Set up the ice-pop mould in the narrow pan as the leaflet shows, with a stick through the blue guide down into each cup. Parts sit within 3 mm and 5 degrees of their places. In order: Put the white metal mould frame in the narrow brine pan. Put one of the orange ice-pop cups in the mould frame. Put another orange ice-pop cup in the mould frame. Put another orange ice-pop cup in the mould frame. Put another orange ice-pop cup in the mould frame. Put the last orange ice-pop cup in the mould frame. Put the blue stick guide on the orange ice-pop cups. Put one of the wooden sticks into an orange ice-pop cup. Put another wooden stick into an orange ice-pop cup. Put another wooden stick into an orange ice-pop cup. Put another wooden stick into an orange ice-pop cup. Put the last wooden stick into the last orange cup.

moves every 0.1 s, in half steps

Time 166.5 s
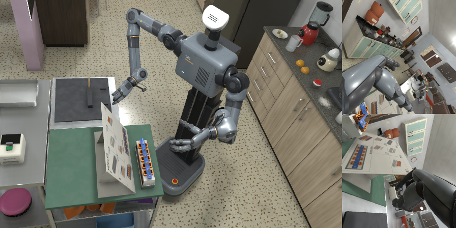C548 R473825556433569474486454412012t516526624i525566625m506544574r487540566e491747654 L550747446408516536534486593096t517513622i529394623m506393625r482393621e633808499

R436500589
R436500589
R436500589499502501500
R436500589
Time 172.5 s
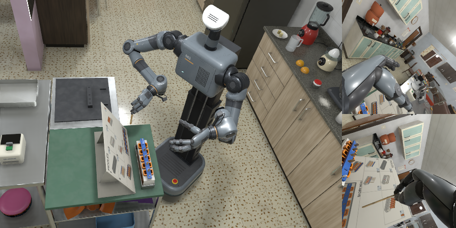C548 R505803517433569473484451414000t516541623i524553625m506545565r487542558e490785629 L550746446408516536534486593096t517513622i529394623m506393625r482393621e633808499

R570482419499498499500e525568379
R568482418e532554381
R565486420e537540387
R558506430e536528409
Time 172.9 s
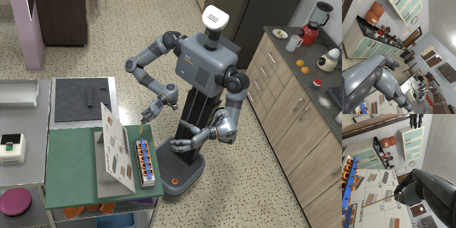C548 R517800501434569472485451414000t516541623i524553625m506545565r487542558e497798603 L550747446408516536534486593096t517513622i529394623m506393625r482393621e633808499

R547528445499500499500e534520439
R527542470e521512475
R509542489
R500528500
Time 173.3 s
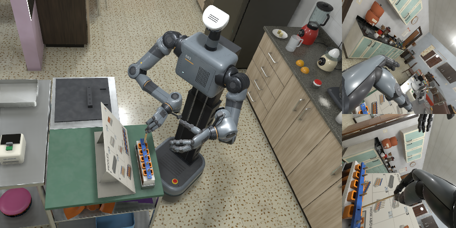C548 R524809493434570472484451414000t516541623i524553625m506545565r487542558e502801595 L551747446408516536534486593096t517513622i529394623m506393625r482393621e633808499

hold
hold
hold
R496504498
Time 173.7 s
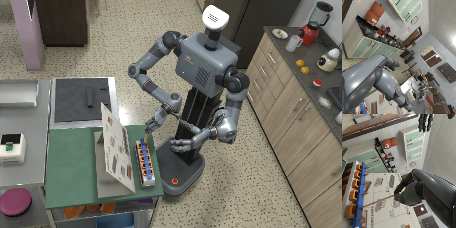C548 R524809493434570472484451414000t516541623i524553625m506545565r487542558e502801596 L550747446408516536534486593096t517513622i529394623m506393625r482393621e633808499

R493508498
R493510498t503507498
R497510500
R500512500
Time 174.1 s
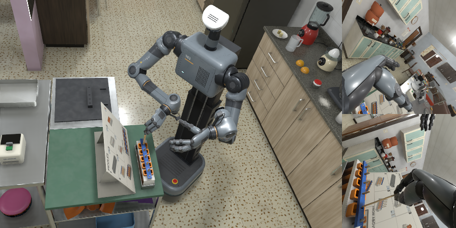C548 R523811493434570472484451414000t516541623i524553625m506545565r487542558e502801597 L550747446408516536534486593096t517513622i529394623m506393625r482393621e633808499

R500514500
hold
hold
hold
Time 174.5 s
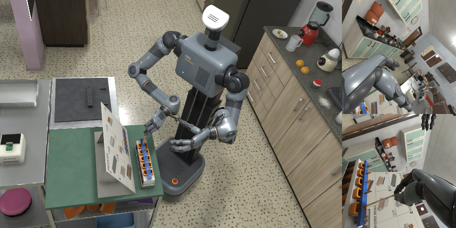C548 R523813493434570472484451414000t516541623i524553625m506545565r487542558e502801597 L550747446408516536534486593096t517513622i529394623m506393625r482393621e633808499

R500522500
R500544500500500497500
R497558500502500496500e504504507
R497564500502502496500e504504504
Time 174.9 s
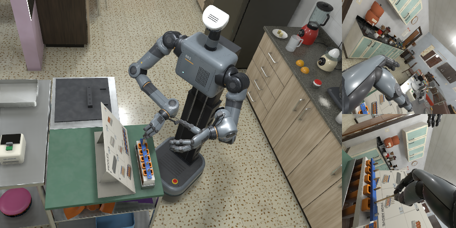C548 R523823493435571473483452414000t516541623i524553625m506545565r487542558e503802599 L550747446408516536534486593096t517513622i529394623m506393625r482393621e633808499

R497558500
R500546500
R500528500501500499500
hold
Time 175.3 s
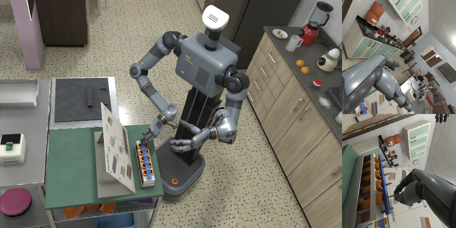C548 R523831493436572474482452414000t516541623i524553625m506545565r487542558e504803599 L550747446408516536534486593096t517513622i529394623m506393625r482393621e633808499

hold
hold
Rt502503499i500497499
R500500500t501500500i500499500
Rt500499500i500501500
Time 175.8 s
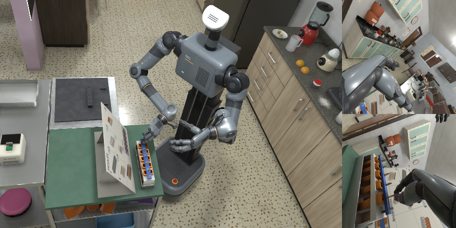C548 R522831493436572474482452414000t516540624i524553625m506545565r487542558e504803599 L550747446408516536534486593096t517513622i529394623m506393625r482393621e633808499

Rt500498500i500501500
R500500500t500498500i500502500
Rt500497500i500503500
Rt501492500i501508500m500499504r500499503
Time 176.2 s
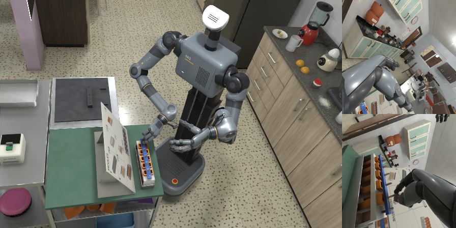C548 R523831493436572474482452414000t516538624i524555625m506545565r487542558e504803599 L550747446408516536534486593096t517513622i529394623m506393625r482393621e633808499

R500496500t500487500i501513500m500500506r500499505
R500480500t500483500i501517500m500500506r500498506
R500458500t500482500i502517500m500500505r500499505
R501436501m500500504r500500504
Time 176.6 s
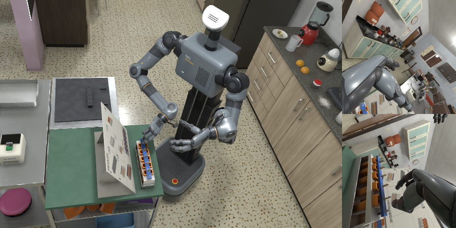C548 R522827493436572474482452414021t516521624i526573625m506544572r487540564e504803599 L550747446408516536534486593096t517513622i529394623m506393625r482393621e633808499

R501424501e489490488
R500432500e489490485
R500448500e493492487
R500470500
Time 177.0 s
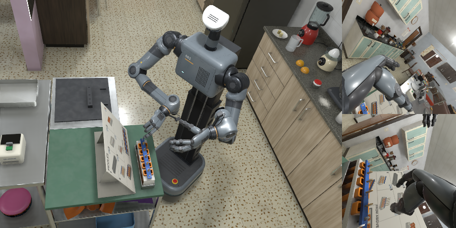C548 R522814493436572474482452414031t517514624i526579625m506544574r487540566e502801597 L550747446408516536534486593096t517513622i529394623m506393625r482393621e633808499

hold
hold
hold
hold
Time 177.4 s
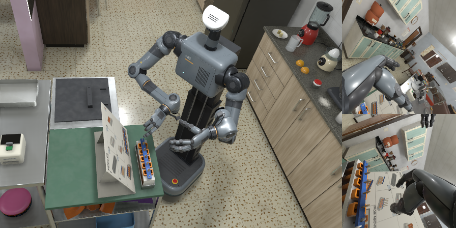C548 R522812493436572474482452414031t517514624i526579625m506544574r487540566e502801596 L550747446408516536534486593096t517513622i529394623m506393625r482393621e633808499

hold
hold
hold
hold
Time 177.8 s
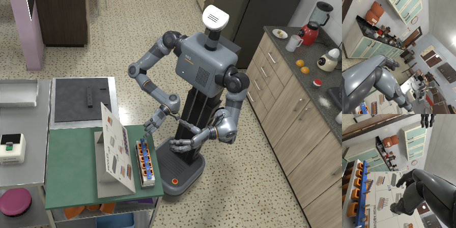C548 R522812493436572474482452414031t517514624i526579625m506544574r487540566e502801596 L550747446408516536534486593096t517513622i529394623m506393625r482393621e633808499

done
